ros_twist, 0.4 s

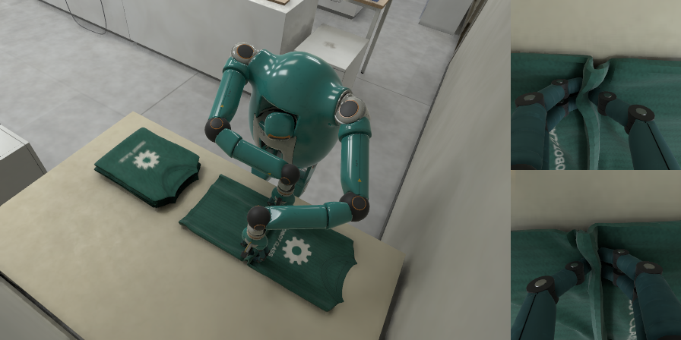R 306 176 20, 1 0 -100, -10 99 0, 3, tips 0 -11 145, 12 9 146, -12 10 146. L 505 195 18, 1 -1 -100, 10 -99 1, 2, tips 0 -1 143, 12 -20 145, -12 -21 145. Base. Camera 975 443 1098, -55 -33 -76, -60 80 9

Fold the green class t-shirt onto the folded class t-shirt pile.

right_twist: {linear: {x: -0.001, y: 0.003, z: 0.040}, angular: {x: 0.00, y: 0.00, z: 0.00}}
right_gripper: {position: 0.000}
right_thumb: {thumb_x: 0.000, thumb_y: 0.000, thumb_z: 0.000}
right_index: {index_x: 0.000, index_y: 0.000, index_z: 0.000}
right_middle: {middle_x: 0.000, middle_y: 0.000, middle_z: 0.000}
left_twist: {linear: {x: 0.000, y: 0.004, z: 0.043}, angular: {x: 0.00, y: 0.00, z: 0.00}}
left_gripper: {position: 0.000}
left_thumb: {thumb_x: 0.000, thumb_y: 0.000, thumb_z: 0.000}
left_index: {index_x: 0.000, index_y: 0.000, index_z: 0.000}
left_middle: {middle_x: 0.000, middle_y: 0.000, middle_z: 0.000}
cmd_vel: {linear: {x: 0.000, y: 0.000}, angular: {z: 0.000}}
